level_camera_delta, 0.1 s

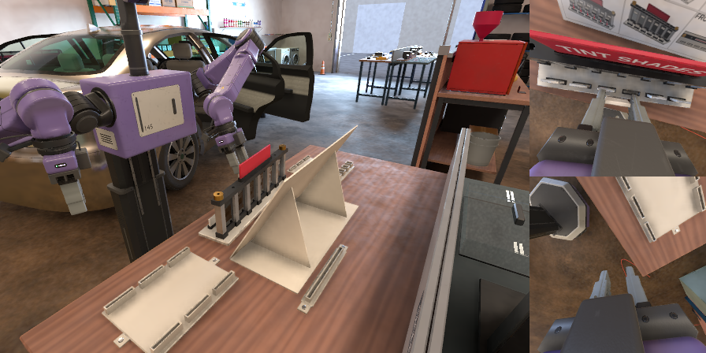R -402 326 523, 0 100 0, 53 0 -85, 29. L -80 408 880, 33 93 -18, -48 1 -88, 41. Base. Camera 537, 0 45 89, 100 1 0

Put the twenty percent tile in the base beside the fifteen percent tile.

R500500500500500500500 L486550471499499500490 B500500500
